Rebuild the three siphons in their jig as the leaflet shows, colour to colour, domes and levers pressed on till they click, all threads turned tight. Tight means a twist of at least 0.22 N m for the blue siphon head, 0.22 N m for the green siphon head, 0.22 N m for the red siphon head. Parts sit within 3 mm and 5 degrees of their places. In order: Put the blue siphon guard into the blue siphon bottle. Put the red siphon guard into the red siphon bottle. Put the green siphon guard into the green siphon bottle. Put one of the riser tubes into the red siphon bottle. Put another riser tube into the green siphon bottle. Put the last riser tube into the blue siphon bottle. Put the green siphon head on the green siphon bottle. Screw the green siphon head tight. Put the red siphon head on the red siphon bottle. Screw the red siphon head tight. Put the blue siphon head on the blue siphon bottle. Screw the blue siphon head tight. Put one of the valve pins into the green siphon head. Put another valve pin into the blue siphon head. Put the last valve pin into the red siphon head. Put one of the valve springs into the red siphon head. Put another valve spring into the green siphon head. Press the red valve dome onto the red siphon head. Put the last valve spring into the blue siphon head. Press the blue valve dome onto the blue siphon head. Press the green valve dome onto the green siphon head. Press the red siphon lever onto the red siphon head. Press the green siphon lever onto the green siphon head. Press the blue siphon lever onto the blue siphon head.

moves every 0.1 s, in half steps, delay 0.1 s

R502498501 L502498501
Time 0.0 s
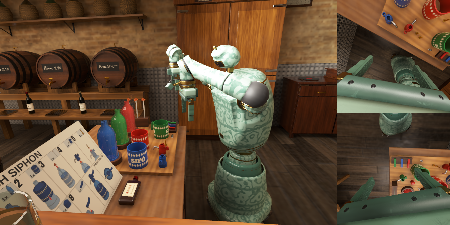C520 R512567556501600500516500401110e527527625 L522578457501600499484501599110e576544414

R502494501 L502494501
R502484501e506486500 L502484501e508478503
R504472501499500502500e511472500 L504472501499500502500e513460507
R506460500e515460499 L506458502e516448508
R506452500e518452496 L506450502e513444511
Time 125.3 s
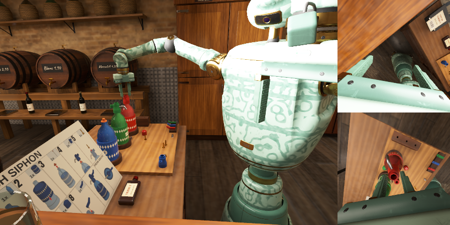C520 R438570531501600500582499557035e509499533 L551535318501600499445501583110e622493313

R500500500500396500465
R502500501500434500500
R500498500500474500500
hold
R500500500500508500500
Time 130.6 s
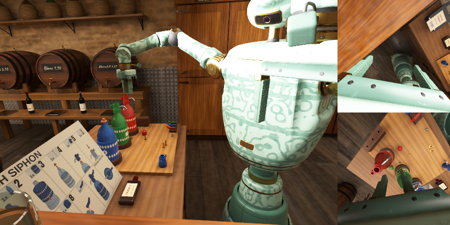C520 R445564518500600500583500445035e514491533 L551535318501600499445501583110e622493313

R527518459501422498500e503508510
R525516458498422499500
R525516458498422499500
R527518459500422500500
R527518459500422500500
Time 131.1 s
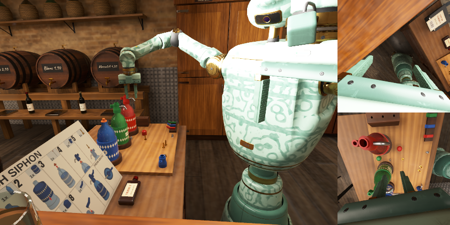C520 R452569507501600500599499514035e515492535 L551535318501600499444501583110e622493313

R527516459500422500500
R527516459500422500503
R525518458498422499500
R525518458498422499500
R525518458500422500500
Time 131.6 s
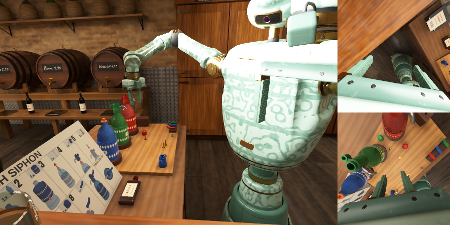C520 R459574496501600500565499576038e514492535 L551535318501600499445501583110e622493313

R527516459500422500500
R528516457500422500500
R525516458500422500500
R525518458498422499500
R527518459498422499500
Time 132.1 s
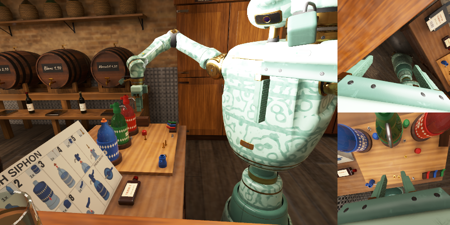C520 R466578485501600501499499600038e511492531 L551535318501600499445501583110e622493313

R527518459500422500500
R527516459500422500500
R526516456498422499500
R526516456498422499500
R527518459500422500500
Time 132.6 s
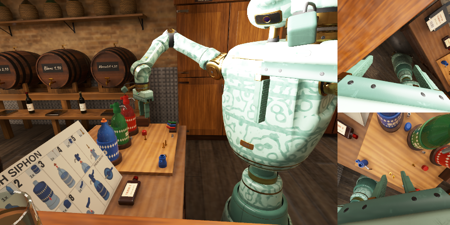C520 R472583473501600501433500574038e506492526 L551535318501600499445501583110e622493313

R527518459500422500500
R525516458498422499500
R525516458498422499500
R527516459498422499500e481504468
R527518459498422499500e482504466
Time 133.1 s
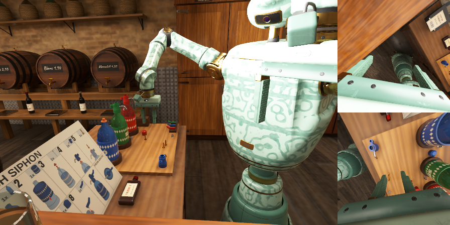C520 R479588462501600501401501511038e501491517 L551535318501600499445501583110e622493313

R527518459498422499500e482504460
R525518458500422500500e482502455
R525516458500422500500
R527516459499422497500
R528516457499422497500e483516464
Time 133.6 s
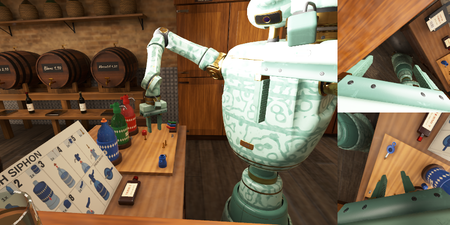C520 R486593451501600501418501442038e496491505 L551535318501600499444501583110e622493313

R525518458498422499500e482522466
R523526464500430500500e482520460
R521536469500440500500e481526464
R516548478498458499500e479544476
R509554486498476499500e481542481
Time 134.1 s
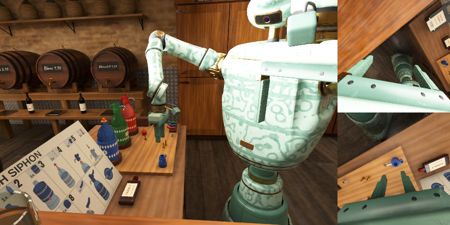C520 R492600441501600502471502404038e491496494 L551535318501600499444501583110e622493313

R502548494e486534478
R500536500e491522488
R502518501
R501506503
hold
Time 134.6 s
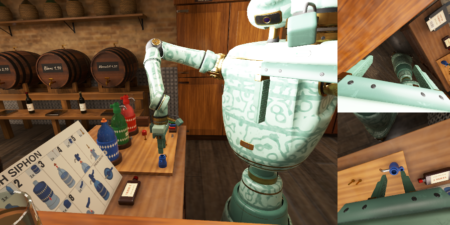C520 R493610439501600501482501402038e488504490 L551535318501600499445501583110e622493313

hold
R500500500500498500500
hold
hold
R502498501
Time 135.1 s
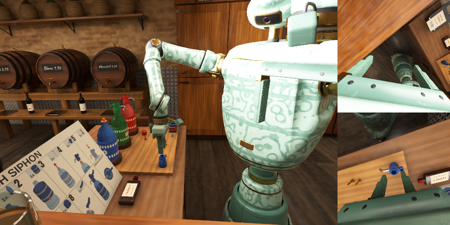C520 R493611439501600501482501402038e488504490 L551535318501600499445501583110e622493313

R502502501500502500489
R500518500
R500534500
R500538500499500502500
R500532500
R500518500
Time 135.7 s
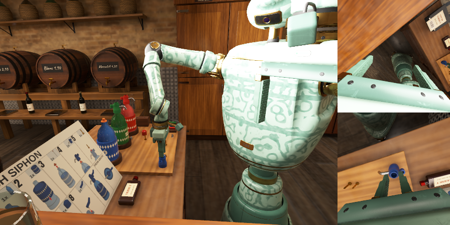C520 R493616439501600501482501402027e487508488 L551535318501600499445501583110e622493313

hold
hold
R502500501498500499473
hold
hold
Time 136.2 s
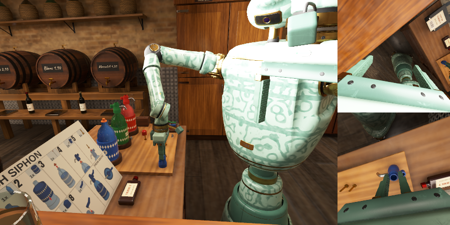C520 R493619439501600500482500402021e486510487 L551535318501600499445501583110e622493313

hold
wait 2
R500478500
R500452500
R501422503
R501400503502502501500e522440540
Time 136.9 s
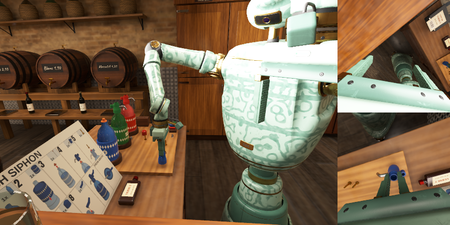C520 R493612439501600500482500402021e487506489 L551535318501600499445501583110e622493313

R497388503502504501500
R488388504501506498500
R471398509501516498500
R455410514502526501500
R434424519502536501500
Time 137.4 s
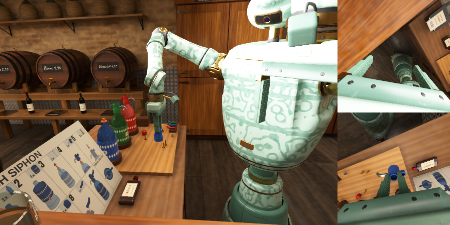C520 R489585440501600500473500404021e495492500 L551535318501600499444501583110e622493313

R416436523500546500500
R401446529500554500500e506500519
R394450531500558500500
R391452532502560501500
R391454532502560501500
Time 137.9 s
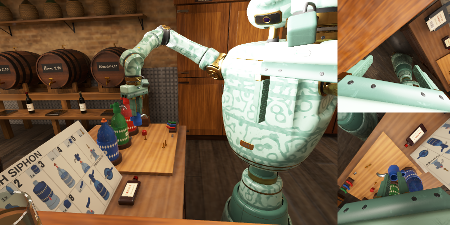C520 R465569447501600500434501425021e498489506 L551535318501600499445501583110e622493313

R391454532501560503500
R392454530501560503500
R399458528501556503500
R410466526499548502500
R432484519499536502500
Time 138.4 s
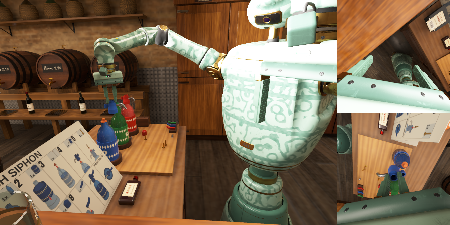C520 R438558455501600500405501468021e495489498 L551535318501600499445501583110e622493313

R455504514501524503500
R476518509501514503500
R490522503
R497516501
hold
